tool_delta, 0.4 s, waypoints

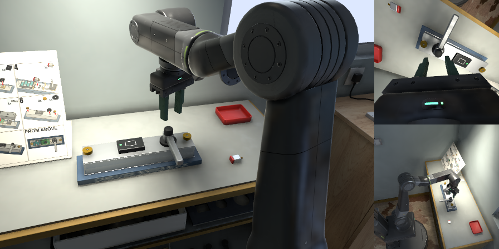R -12 416 643, 0 100 0, -67 0 -74, 42. Base. Camera 587, 4 58 82, 100 -7 0

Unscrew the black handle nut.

R499506544500499500494 B500500500
